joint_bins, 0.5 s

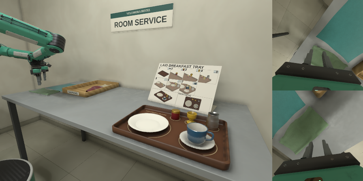R joints 69 22 -102 105 -115 77 -63, 460 -23 97, 1 0 -100, -49 -87 -1, 33. L joints 61 35 -83 93 -114 81 88, 574 155 96, 0 -1 -100, 48 -88 0, 33. Torso joints 794. Base. Camera -118 -1288 335, 83 49 -25, 51 -86 0

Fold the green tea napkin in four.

131 91 119 114 117 130 101 83 133 126 121 125 137 126 87 85 127 128 128 128
